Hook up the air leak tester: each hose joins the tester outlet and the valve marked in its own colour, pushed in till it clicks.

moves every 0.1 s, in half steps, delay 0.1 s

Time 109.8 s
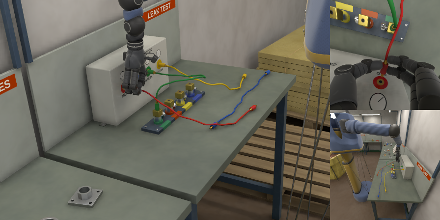C526 R460679661494600504463502407008t500483658i515514659m485514660e538545720

R483498509500500500500
R485500507e490500490
R489500504
R492494503
R496496503
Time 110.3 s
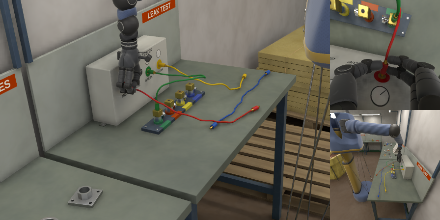C526 R455679664494600503463501407008t500483658i515514659m485514660e537545719

hold
hold
hold
R492496503
R483496509
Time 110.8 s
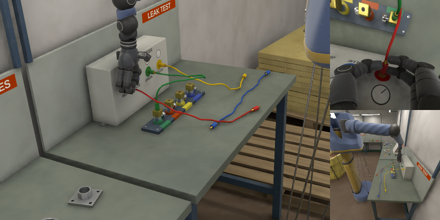C526 R454679664494600503463501407008t500483658i515514659m485514660e537545719

R478496512
R476496512
R480496512
R483496509
R494496501
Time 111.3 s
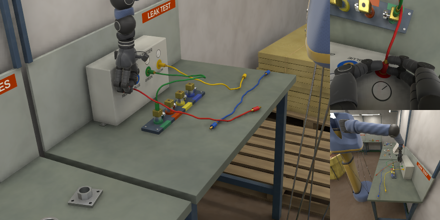C526 R452679665494600503463501407008t500484657i515515659m485514660e536546718

R507496495
R509496494
R507496495
hold
hold
